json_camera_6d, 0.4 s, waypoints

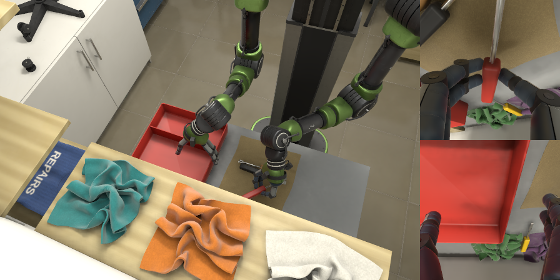R -49 58 1180, 0 67 74, 97 19 -17, 126, tips 0 -75 146, 12 74 147, -12 74 147. L 188 179 1160, -23 59 78, 42 78 -46, 16, tips 0 18 144, 12 -15 146, -12 -16 146. Base. Camera 1183, -8 -48 -88
{"right": {"position": [-0.049, 0.058, 1.180], "rotation": [0.256, -0.720, 0.646, 0.967, 0.188, -0.173], "gripper": 0.126, "thumb": [0.000, -0.075, 0.146], "index": [0.012, 0.074, 0.147], "middle": [-0.012, 0.074, 0.147]}, "left": {"position": [0.188, 0.179, 1.160], "rotation": [0.876, -0.220, 0.429, 0.422, 0.779, -0.463], "gripper": 0.016, "thumb": [0.000, 0.018, 0.144], "index": [0.012, -0.015, 0.146], "middle": [-0.012, -0.016, 0.146]}, "base": [0.000, 0.000, 0.000]}

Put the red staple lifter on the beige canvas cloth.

{"right": {"position": [-0.049, 0.058, 1.180], "rotation": [0.256, -0.720, 0.646, 0.967, 0.188, -0.174], "gripper": 0.126, "thumb": [0.000, -0.075, 0.146], "index": [0.012, 0.074, 0.147], "middle": [-0.012, 0.074, 0.147]}, "left": {"position": [0.190, 0.142, 1.182], "rotation": [0.962, 0.104, 0.251, 0.031, 0.876, -0.480], "gripper": 0.001, "thumb": [0.000, -0.001, 0.136], "index": [0.012, 0.001, 0.140], "middle": [-0.012, -0.001, 0.140]}, "base": [0.000, 0.000, 0.000]}
